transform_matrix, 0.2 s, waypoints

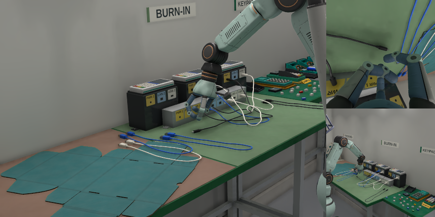R 459 162 844, 9 33 -94, 25 90 35, 23, tips 0 27 101, 14 7 133, -14 8 132. Base. Camera -580 1333 1338, 69 -67 -27, -70 -71 -6
matrix: -0.964 0.250 0.089 0.459 0.265 0.905 0.334 0.162 0.003 0.346 -0.938 0.844; gripper: 0.023; thumb: 0.000 0.027 0.101; index: 0.014 0.007 0.133; middle: -0.014 0.008 0.132
base: 0.000 0.000 0.000

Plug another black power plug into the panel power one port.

matrix: -0.967 0.242 0.086 0.455 0.256 0.907 0.335 0.160 0.003 0.346 -0.938 0.838; thumb: 0.000 0.028 0.101; index: 0.014 0.008 0.133
